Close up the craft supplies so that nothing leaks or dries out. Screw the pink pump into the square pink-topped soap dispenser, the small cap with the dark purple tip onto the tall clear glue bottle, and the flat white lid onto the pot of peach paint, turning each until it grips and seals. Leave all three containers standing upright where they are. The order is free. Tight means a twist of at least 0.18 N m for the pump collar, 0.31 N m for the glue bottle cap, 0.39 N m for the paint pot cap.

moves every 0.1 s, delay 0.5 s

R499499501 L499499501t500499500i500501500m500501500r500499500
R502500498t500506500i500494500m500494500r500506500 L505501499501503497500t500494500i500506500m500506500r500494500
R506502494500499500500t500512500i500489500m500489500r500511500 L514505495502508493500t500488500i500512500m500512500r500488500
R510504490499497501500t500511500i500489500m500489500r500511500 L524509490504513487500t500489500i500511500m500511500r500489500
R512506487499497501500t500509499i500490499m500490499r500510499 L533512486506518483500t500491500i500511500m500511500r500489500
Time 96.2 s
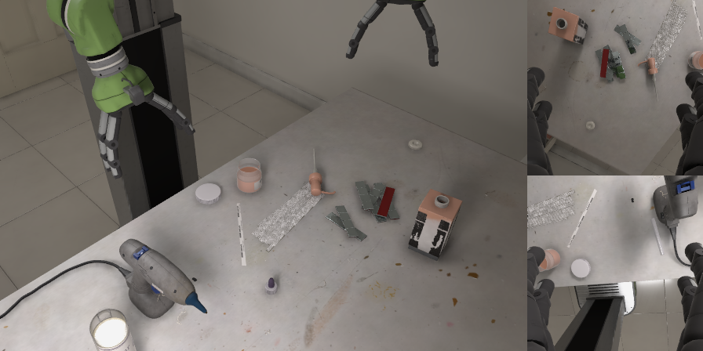C541 R451630422527596492423516438126t518426647i518574647m482574647r482426647e409599493 L561604459497597475404504526126t518574647i518426647m482426647r482574647e513575524

R516508485499496501500t500506500i500489500m500489500r500511500 L542515483509524478500t500494500i500511500m500511500r500489500
R519510483499495502500t500505500i500489500m500489500r500511500 L550519482512529473500t500495500i500511500m500511500r500489500
R523515488499492503500t500505500i500488500m500488500r500512500 L549519484515533471500t500495500i500511500m500511500r500489500
R525521497498488504500t500507500i500490500m500490500r500510500 L543518489517536469500t500493500i500504500m500504500r500496500
R523525508497486505500t500508500i500496500m500496500r500504500 L534516495519538469500t500492500i500504500m500504500r500496500
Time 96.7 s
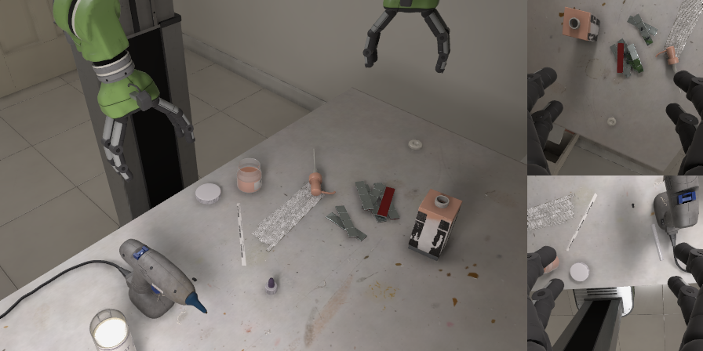C541 R455631418526596492425515436108t518438647i518562647m482562647r482438647e411600490 L569607456507598480410515540107t518562647i518438647m482438647r482562647e515575521

R520527518497485505500t500508500i500496500m500496500r500504500 L526515500521538469500t500502500
R517527524498485504500t500499500i500498500m500498500r500502500 L521512502523537469500t500496500i500514499m500514499r500486499
R515527526499485504500t500504500i500486499m500486499r500514499 L516512503524537470500t500499500i500501500m500501500r500499500e482523517
R513527527499486504500t500501500i500499500m500499500r500501500 L511511502525536470500t500496500i500502500m500502500r500498500e482521520
R511527528499486504500t500505500 L507512502527535470500t500497500i500494500m500494500r500506500
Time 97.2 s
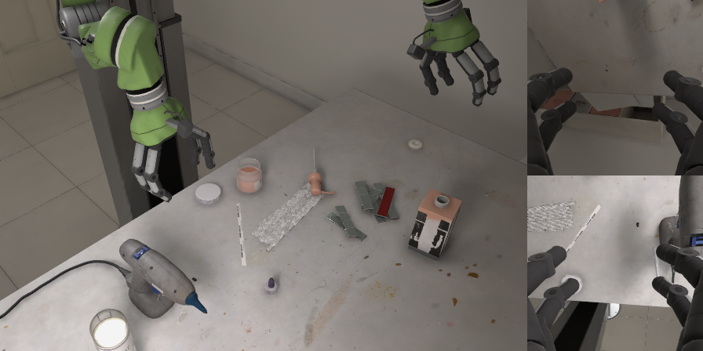C541 R467640412521598494435509424081t518448647i518546647m482546647r482454647e415602480 L595617448545589490462529588084t518552647i518452647m482452647r482548647e518576512

R508526529500486504500 L501512501528534470500
R504525531500486504500 L497513501528533469500
R499524533500487504500 L492513501528533469500
R495522533500488503500 L487514501529532469500
R492521532501489503500 L482516501529531468500
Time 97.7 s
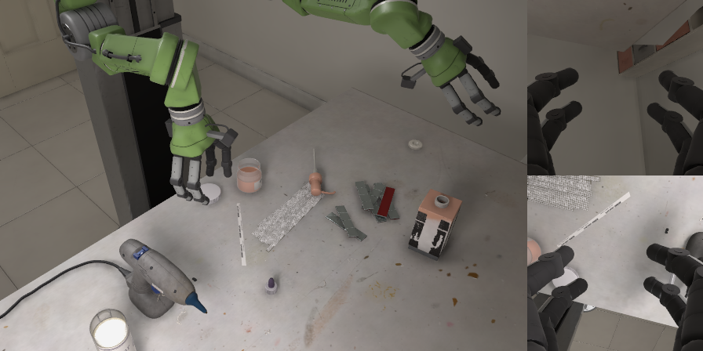C541 R475656426513599496458501409069t518454647i518539647m482539647r482461647e414604483 L606623448578560481534485593074t518548647i518458647m482458647r482542647e510587520

R490519531501489503500 L478519500528531468500
R490517529501490502500 L473521500528531468500
R491515526501492502500 L469523502528531468500
R492513522501493502500 L463526503526532467500
R493511518500494502500 L458528505524533467500
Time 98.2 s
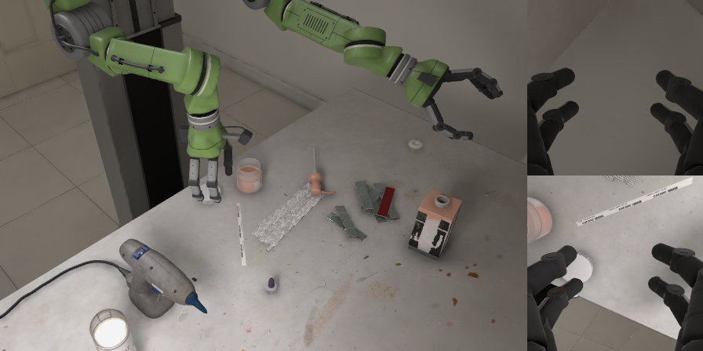C541 R475669443506600498482499402070t518457647i518543647m482543647r482458647e409606487 L603630447584531455549421536076t518546647i518454647m482454647r482546647e501598532

R495508514500496501500 L453530508522534467500
R496505510501497500500 L448532512521535467500
R497503506501498500500 L444533516517536468500
L441533520513537469500
L440532524510538470500
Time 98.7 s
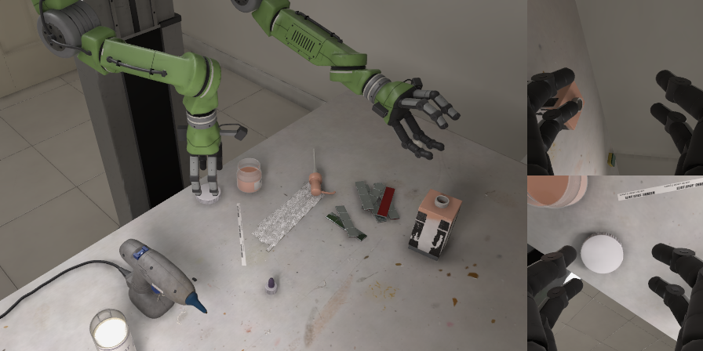C541 R471678457501600499498499400070t518457647i518543647m482543647r482457647e401606490 L586643446561518423493404472076t518546647i518454647m482454647r482546647e495603543

L441531528507537473500
L442529531503537476500
L442527533499537478500
L446523535497536481500
L451519536495535484500
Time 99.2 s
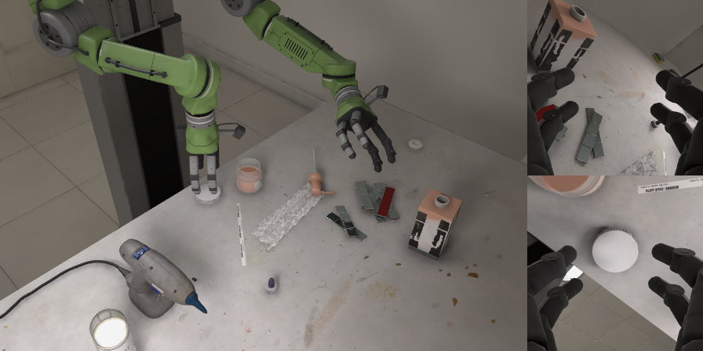C541 R469680460500600500502500400070t518457647i518543647m482543647r482457647e399606490 L555660454514525404423442474076t518546647i518454647m482454647r482546647e489609550

L458516533493531487500
L466513528492525491500
L474509521493519494500
L482506514494514496500
L489504508496508498500
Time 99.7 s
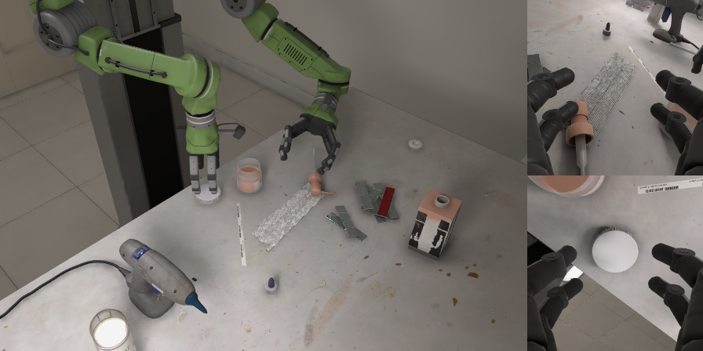C541 R469680460500600500502500400070t518457647i518543647m482543647r482457647e399606490 L522675471462531413408481533076t518546647i518454647m482454647r482546647e489611552

hold
hold
L499499500
hold
hold
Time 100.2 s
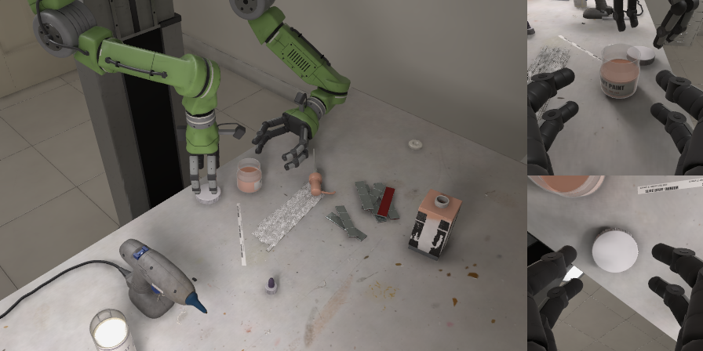C541 R469680460500600500502500400070t518457647i518543647m482543647r482457647e399606490 L507681484437528428425500566076t518546647i518454647m482454647r482546647e494611550

hold
R500507501 L495504495
R500515501 L489508489500501500500
R499520500 L484511484
R500521500 L482512480
R499517500 L482510481
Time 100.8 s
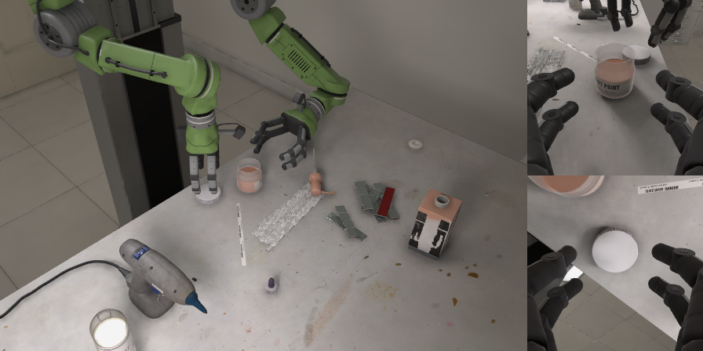C541 R469680460500600500502500400070t518457647i518543647m482543647r482457647e399606490 L506681484436527428426500567076t518546647i518454647m482454647r482546647e495611550

R499511500 L483507484
R498506501 L487505488
L491503491
L495501495
hold
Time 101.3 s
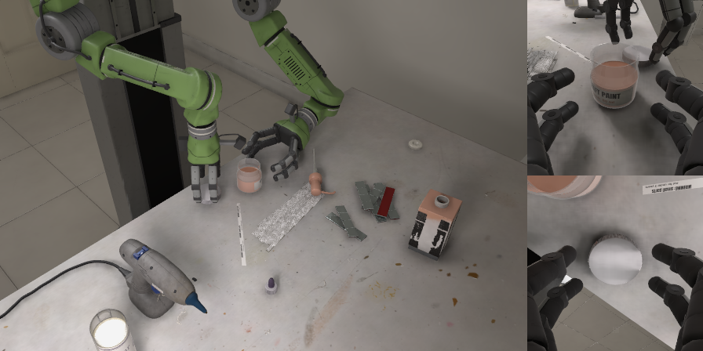C541 R469689460500600500502500400070t518457647i518543647m482543647r482457647e401608489 L499687476435527429427500568076t518546647i518454647m482454647r482546647e497610545

hold
Rt500503500i500497500m500497500r500503500 Lt500498500i500503500m500503500r500497500
Rt500508500i500492500m500492500r500508500 Lt500492500i500508500m500508500r500492500
Rt500512500i500488500m500488500r500512500 Lt500489500i500512500m500512500r500488500
Rt500512500i500488500m500488500r500512500 Lt500489499i500512500m500512500r500488500
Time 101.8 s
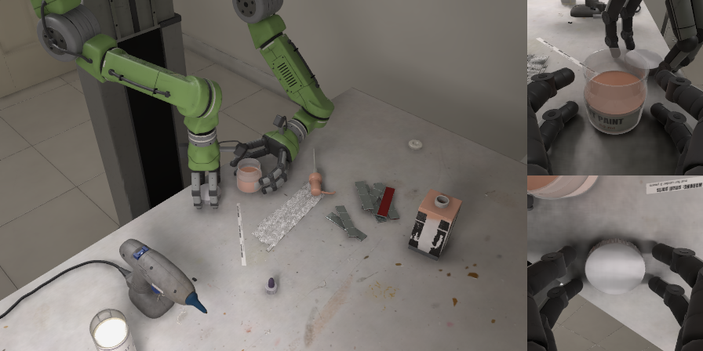C541 R469692460500600500502500400070t518457647i518543647m482543647r482457647e401608489 L494689470435527429426500568076t518546647i518454647m482454647r482546647e497610543

Rt500501500i500498500m500498500r500502500 Lt500488499i500512500m500512500r500488500
Rt500507498i500490498m500490498r500510498 Lt500495499i500507499m500507499r500492499
Rt500515495i500477493m500478493r500523493 Lt500488497i500518495m500520495r500480495
Rt500524492i500467487m500467487r500534487 Lt500480494i500531490m500532490r500468490
Ri500467488m500468488 Lt500479493i500532489m500534488r500466488
Lm500533489
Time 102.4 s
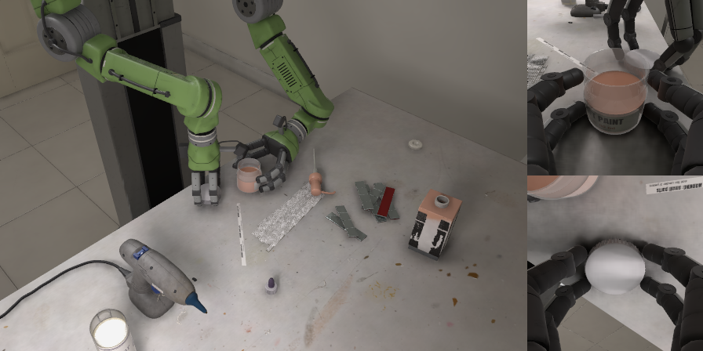C541 R469691460500600500502500400047t518469647i518532647m482532647r482468647e401608489 L494689470435527429426500568052t518534647i518466647m482465647r482535647e497610543

Lr500467489
hold
L499500501500500501500
hold
hold
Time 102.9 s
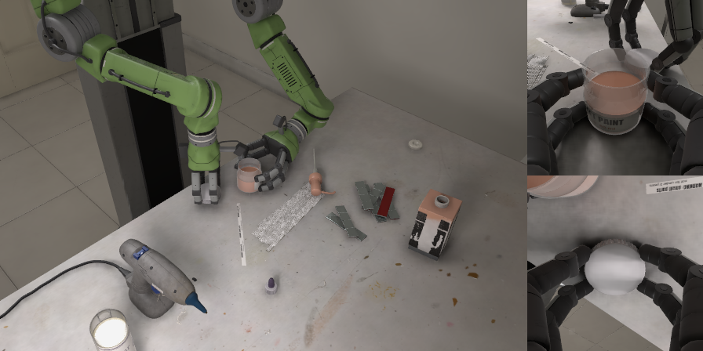C541 R469691460500600500502500400042t519471646i518529646m482529646r482470646e401608489 L494689470435528429426500568047t518531646i518468646m482467646r482534646e497610543

R500491500
R501482501
R504476503
R509472506
R520472511
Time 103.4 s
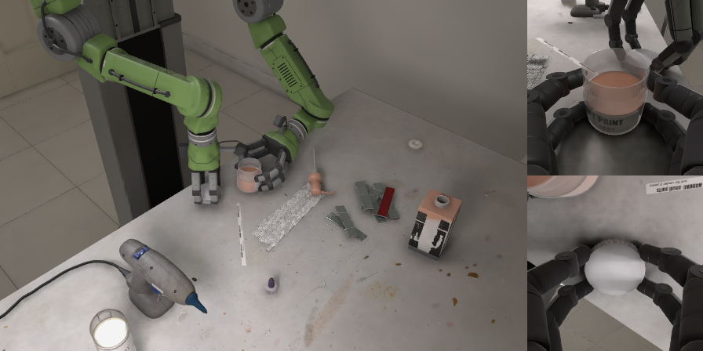C541 R469691460500600500502500400042t519471646i518529646m482529646r482470646e401608489 L494689470435527429426500568047t519531646i518468646m482466646r482534646e498610543

R527475515
R528481516
R525486514
R519490511
R512493507
